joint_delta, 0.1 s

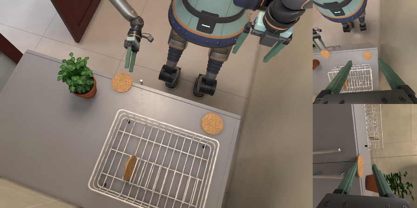R joints 32 83 -100 132 -71 -63 -129, 369 -283 856, 97 17 -17, 20 -19 96, 46. L joints 148 26 -112 79 -41 107 -130, 383 146 1231, 0 0 -100, 0 100 0, 80. Torso joints 307. Camera 791 -10 1789, -30 -10 -95, -32 95 0

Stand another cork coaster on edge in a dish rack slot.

R489480493466458490435500 L500500500500500500500500
